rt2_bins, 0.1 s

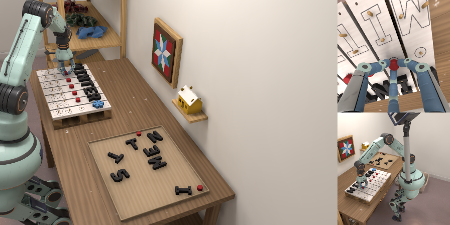R 289 469 101, 0 0 -100, 80 60 0, 18, tips 0 -17 146, 16 9 146, -14 8 146. Base. Camera -41 -1250 1077, 42 70 -58, 88 -46 9

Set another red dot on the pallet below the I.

0 128 128 126 128 128 128 249 128 128 128 128 128 128 128 128 128 128 128 128
